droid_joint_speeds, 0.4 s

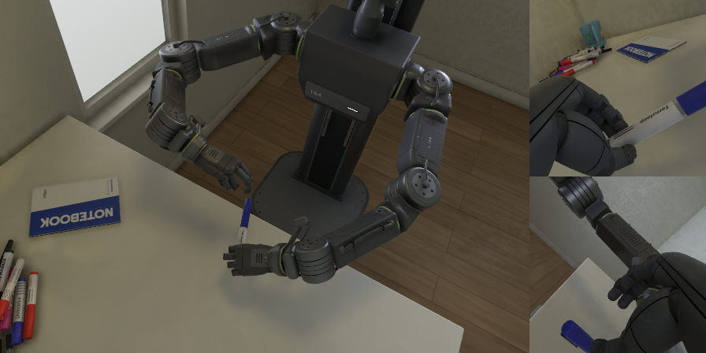R joints 82 39 -70 79 134 -66 -61, 552 -68 166, -1 46 -89, -5 89 46, 39, tips 12 13 104, 20 65 106, 6 65 105, -9 34 55, -18 33 50. L joints 80 17 -74 48 120 -60 -32, 645 3 72, -22 -40 -89, -56 80 -22, 13, tips 13 -30 103, 17 -54 105, 4 -56 105, -11 -49 102, -24 -51 92. Torso joints 532. Camera 1018 177 898, -57 -23 -79, -49 87 10

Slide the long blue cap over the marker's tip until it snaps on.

[-0.07, 0.07, 0.06, 0.20, -0.09, 0.34, -0.01, 0.51, 0.000, 0.000, 0.000, 0.000, 0.000, 0.000, 0.000, 0.000, 0.000, 0.000, 0.000, 0.000, 0.000, 0.000, 0.000, -0.06, 0.10, 0.06, 0.07, 0.06, 0.09, 0.19, 1.00, 0.000, 0.000, 0.000, 0.000, 0.000, 0.000, 0.000, 0.000, 0.000, 0.000, 0.000, 0.000, 0.000, 0.000, 0.000, 0.000]
